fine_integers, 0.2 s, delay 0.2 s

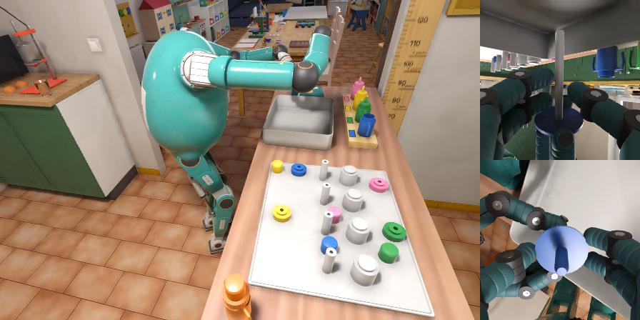R 491 -95 1014, -3 38 -92, -6 -92 -38, 38, tips 0 -28 145, 12 28 147, -12 28 146. L 489 -77 986, 7 -88 -48, 100 8 -1, 11, tips 0 15 145, 12 -13 147, -12 -14 147. Base. Camera -102 -1123 1475, 20 77 -61, 95 -30 -6
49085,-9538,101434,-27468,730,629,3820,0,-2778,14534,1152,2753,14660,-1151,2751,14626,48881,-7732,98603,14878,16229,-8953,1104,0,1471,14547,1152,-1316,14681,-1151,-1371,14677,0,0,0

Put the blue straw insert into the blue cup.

49088,-9546,101437,-27469,731,628,2328,0,-2359,14450,1152,2393,14604,-1152,2398,14561,48758,-6499,99149,14877,16225,-8953,1843,0,1878,14536,1152,-1734,14669,-1152,-1641,14675,-11,6,-1
